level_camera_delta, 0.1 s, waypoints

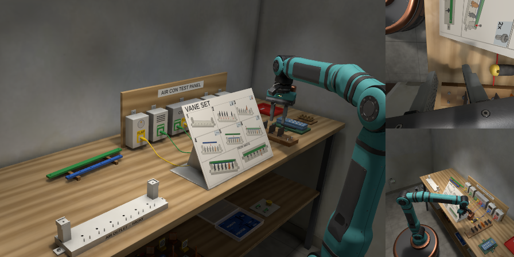R 386 497 1451, -1 100 -1, -89 0 46, 38. Base. Camera 649, 2 36 93, 100 -6 0

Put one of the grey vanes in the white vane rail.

R540520600501524499482 B500500500
